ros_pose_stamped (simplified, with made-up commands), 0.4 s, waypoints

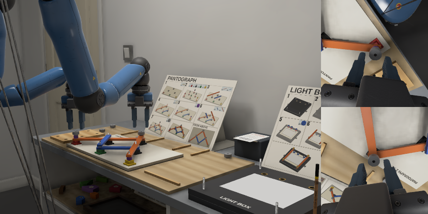R 494 -60 934, 0 0 -100, -72 70 0, 37. L 311 122 926, 1 0 -100, -66 75 -1, 37. Base. Camera -429 -1256 1248, 64 75 -16, 76 -65 -1
right_pose: {position: {x: 0.4937, y: -0.0601, z: 0.9344}, orientation: {x: -0.390, y: 0.921, z: 0.000, w: 0.000}}
right_gripper: {position: 0.0370}
left_pose: {position: {x: 0.3114, y: 0.1218, z: 0.9259}, orientation: {x: -0.353, y: 0.936, z: -0.003, w: 0.003}}
left_gripper: {position: 0.0372}
base: {forward: 0.0000, left: 0.0000, turn_left: 0.000}

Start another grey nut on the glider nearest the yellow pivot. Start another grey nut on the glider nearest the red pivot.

right_pose: {position: {x: 0.5093, y: -0.0360, z: 0.9338}, orientation: {x: -0.682, y: 0.732, z: 0.000, w: 0.000}}
left_pose: {position: {x: 0.3670, y: 0.1602, z: 0.9215}, orientation: {x: -0.620, y: 0.785, z: 0.000, w: 0.002}}
base: {forward: 0.0001, left: 0.0000, turn_left: 0.000}
